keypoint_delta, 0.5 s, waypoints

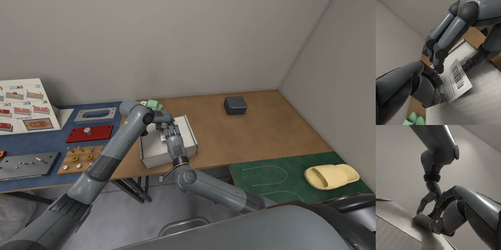R -85 503 361, -25 46 85, -13 -89 44, 40, tips 17 18 123, 26 75 124, 6 75 124, -15 75 121. L -114 536 429, -3 99 16, -88 5 -47, 21, tips 15 -29 123, 25 -66 125, 6 -67 124, -14 -67 121. Base. Head -12 50. Camera 1477, 0 77 64, 100 0 0

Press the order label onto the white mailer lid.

R500500499500497503501505499t501500500i500500500m500500500r500500500 L500510494496501494507500501t508506501i500499500m500500500r500500500 B500500500 E501499
